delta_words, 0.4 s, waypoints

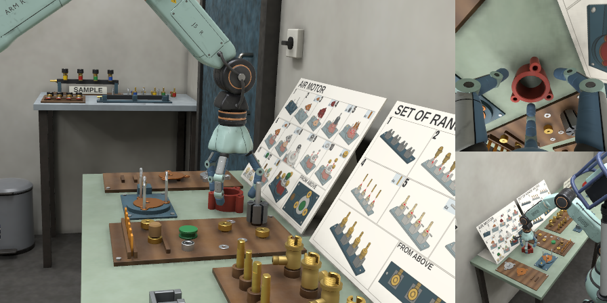R 17 337 1118, 0 100 0, 65 0 -76, 85, tips 0 -50 146, 44 25 146, -44 25 147. Base. Camera 364, 1 22 98, 100 -4 0

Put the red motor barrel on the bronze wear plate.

R left 1 down 7 away 1 tipaway 0 close 1t500500500i500500500m500500500 B499501500
